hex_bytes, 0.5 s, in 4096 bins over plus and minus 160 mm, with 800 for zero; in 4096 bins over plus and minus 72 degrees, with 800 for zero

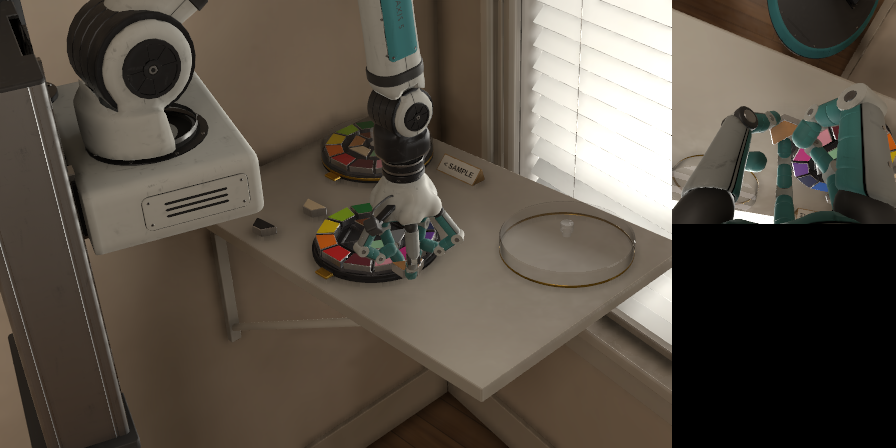R 36 890 1308, 0 100 0, -12 0 99, 24, tips 0 -21 148, 26 -9 108, 11 16 147, -11 16 147, -25 -9 108. Base. Camera 956, -4 53 85, 100 8 0

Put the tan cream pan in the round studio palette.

9DDDAD81180A80632FF2E80084F7D58008008007EC7CA7E88027CC7E9800800800800800800
